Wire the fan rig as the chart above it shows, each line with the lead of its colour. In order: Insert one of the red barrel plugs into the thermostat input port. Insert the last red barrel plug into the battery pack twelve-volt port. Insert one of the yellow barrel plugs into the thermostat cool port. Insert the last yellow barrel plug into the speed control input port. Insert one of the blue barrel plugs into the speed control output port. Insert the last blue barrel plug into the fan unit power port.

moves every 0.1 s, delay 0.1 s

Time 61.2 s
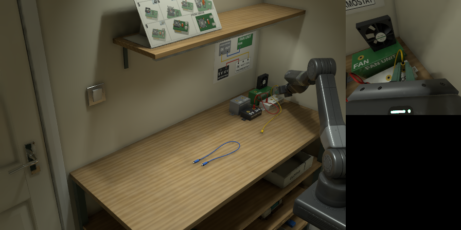C528 R657735765472556578594501533010e666648642

R499505498
R500505498
R500507498
R500509498
R500510498
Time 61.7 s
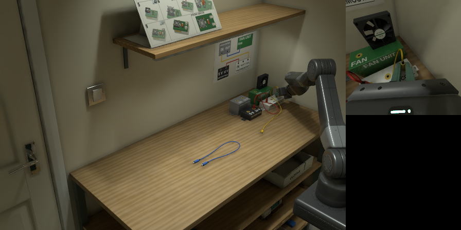C528 R657737765472555579594501533010e666649643

R500512498
R500514498
R500514498
hold
R500506499
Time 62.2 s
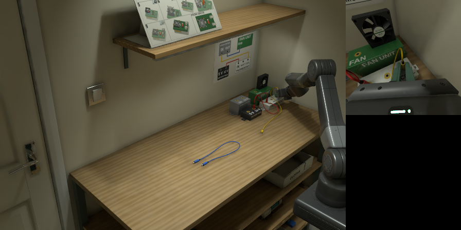C528 R657738765472554579594501533010e667650644

R500502499
R500499499
R500496499
hold
hold
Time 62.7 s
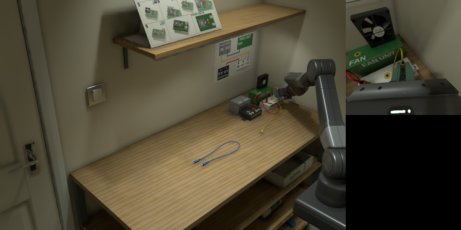C528 R657738765472557578594501533010e666649643

R500497499501500500516
R500498499500500500500
hold
hold
hold
hold
